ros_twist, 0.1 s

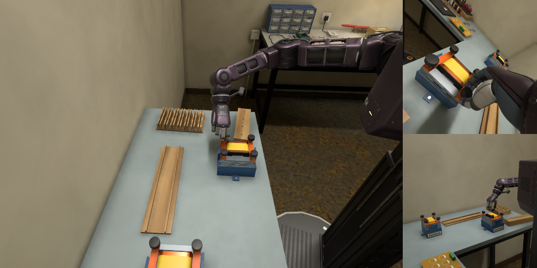R 515 44 116, 0 0 -100, -37 93 0, 21, tips 13 22 105, 20 56 106, 5 55 106, -8 34 56, -18 32 50. Base. Camera 382 652 662, 25 -71 -66, -94 -34 1

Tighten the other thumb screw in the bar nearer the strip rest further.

twist: {linear: {x: -0.001, y: -0.004, z: 0.004}, angular: {x: 0.03, y: 0.02, z: -0.57}}
gripper: {position: 0.003}
thumb: {thumb_x: 0.013, thumb_y: 0.108, thumb_z: -0.042}
index: {index_x: -0.010, index_y: -0.054, index_z: -0.015}
middle: {middle_x: -0.004, middle_y: -0.052, middle_z: -0.020}
ring: {ring_x: 0.000, ring_y: -0.002, ring_z: -0.011}
little: {little_x: 0.001, little_y: 0.004, little_z: -0.010}
cmd_vel: {linear: {x: 0.000, y: 0.000}, angular: {z: 0.00}}
